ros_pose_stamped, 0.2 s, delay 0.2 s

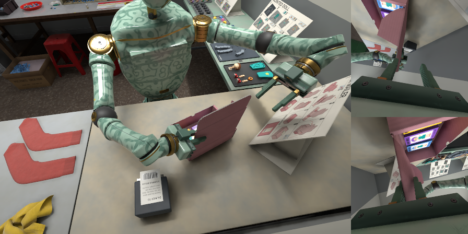R 596 7 175, -14 90 -41, -99 -15 2, 22. L 617 229 289, 11 -80 -59, 99 12 3, 58. Base. Camera 848 -168 681, -58 19 -79, 36 93 -3
right_pose: {position: {x: 0.5956, y: 0.0068, z: 0.1752}, orientation: {x: -0.633, y: 0.552, z: 0.415, w: 0.350}}
right_gripper: {position: 0.0220}
left_pose: {position: {x: 0.6172, y: 0.2289, z: 0.2887}, orientation: {x: 0.595, y: 0.663, z: -0.291, w: 0.348}}
left_gripper: {position: 0.0577}
base: {forward: 0.0000, left: 0.0000, turn_left: 0.000}

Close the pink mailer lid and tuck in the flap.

right_pose: {position: {x: 0.5956, y: 0.0065, z: 0.1752}, orientation: {x: -0.634, y: 0.552, z: 0.415, w: 0.349}}
right_gripper: {position: 0.0217}
left_pose: {position: {x: 0.6395, y: 0.1373, z: 0.3151}, orientation: {x: 0.605, y: 0.672, z: -0.265, w: 0.334}}
base: {forward: 0.0001, left: -0.0001, turn_left: 0.000}
